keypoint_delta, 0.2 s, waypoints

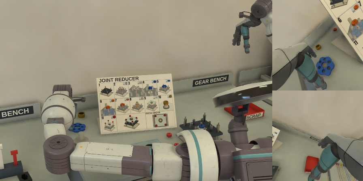R 550 500 1775, 0 100 0, -14 0 99, 119, tips 21 -13 152, 30 130 154, 6 130 155. L -321 910 1691, 0 100 2, 5 2 -100, 74, tips 22 6 154, 21 -122 154, 9 -55 93. Base. Camera 959, 1 39 92, 100 -2 0

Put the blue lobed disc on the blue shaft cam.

R501500501m500500500 L519516508500501504500501495t500500500i500500500m500501499 B500500500
